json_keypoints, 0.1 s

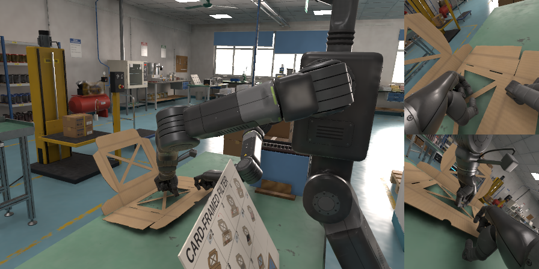R 387 -64 27, 38 -8 -92, 90 -19 39, 27, tips 16 18 107, 16 76 107, 6 44 74, -10 40 66, -22 39 60. L 500 -40 8, -22 -12 -97, -76 65 9, 2, tips 18 -34 107, 18 -56 108, 7 -44 67, -10 -41 59, -22 -41 54. Base. Camera -7 856 502, 40 -89 -23, -91 -41 4
{"right": {"points": [340.9, -54.2, 137.6, 365.8, -59.3, 17.9, 408.4, -68.3, 36.5], "thumb": [16.0, 17.8, 106.7], "index": [16.1, 76.3, 107.3], "middle": [6.1, 43.8, 74.4], "ring": [-9.6, 40.0, 66.1], "little": [-21.6, 39.0, 59.8]}, "left": {"points": [526.3, -25.1, 124.1, 491.7, -32.8, 9.0, 508.1, -46.8, 7.0], "thumb": [17.8, -33.6, 106.5], "index": [18.4, -56.4, 108.5], "middle": [6.6, -44.2, 67.0], "ring": [-9.7, -41.1, 59.3], "little": [-21.5, -40.6, 53.7]}, "base": [0.0, 0.0, 0.000]}

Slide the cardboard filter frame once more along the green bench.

{"right": {"points": [343.6, -53.5, 131.6, 368.5, -58.7, 11.9, 411.1, -67.7, 30.5], "thumb": [15.8, 18.1, 106.6], "index": [15.9, 76.4, 107.3], "middle": [6.1, 43.4, 74.3], "ring": [-10.1, 40.0, 66.2], "little": [-21.0, 38.9, 59.8]}, "left": {"points": [526.3, -25.0, 124.1, 492.2, -32.9, 8.9, 507.6, -46.1, 7.0], "thumb": [17.6, -35.2, 104.9], "index": [18.7, -53.5, 107.1], "middle": [6.6, -44.4, 67.1], "ring": [-9.8, -41.3, 59.2], "little": [-20.9, -39.9, 53.8]}, "base": [0.1, 0.0, 0.000]}
